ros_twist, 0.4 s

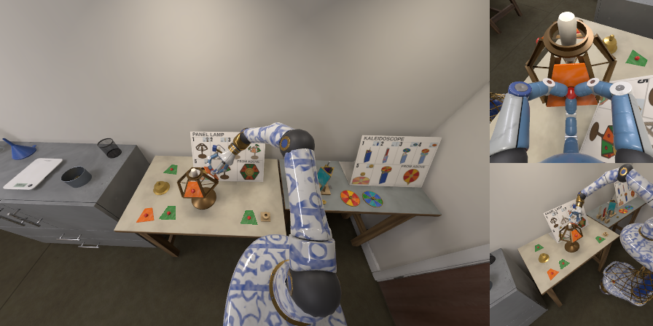R 510 334 197, -40 70 -60, 89 13 -43, 13, tips 0 -15 131, 12 7 132, -13 7 132. Base. Camera 19 154 833, 66 2 -75, 3 -100 0

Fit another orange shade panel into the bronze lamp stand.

twist: {linear: {x: -0.005, y: 0.012, z: -0.009}, angular: {x: 0.00, y: 0.00, z: 0.00}}
gripper: {position: 0.000}
thumb: {thumb_x: 0.000, thumb_y: 0.000, thumb_z: 0.000}
index: {index_x: 0.000, index_y: 0.000, index_z: 0.000}
middle: {middle_x: 0.000, middle_y: 0.000, middle_z: 0.000}
cmd_vel: {linear: {x: 0.000, y: 0.000}, angular: {z: 0.000}}
